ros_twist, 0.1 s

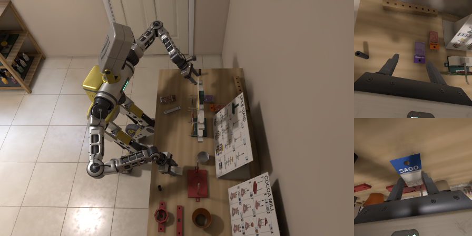R 505 -317 46, 50 6 -86, -16 99 -3, 50. L 464 301 136, 64 0 -76, 11 -99 9, 72. Base. Camera 720 -801 1402, -19 51 -84, 95 30 -4

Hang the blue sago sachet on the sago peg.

right_twist: {linear: {x: 0.009, y: 0.032, z: 0.052}, angular: {x: -0.39, y: -0.16, z: 0.64}}
right_gripper: {position: 0.048}
left_twist: {linear: {x: 0.000, y: 0.000, z: 0.000}, angular: {x: 0.00, y: 0.00, z: 0.00}}
left_gripper: {position: 0.072}
cmd_vel: {linear: {x: 0.000, y: 0.000}, angular: {z: 0.00}}
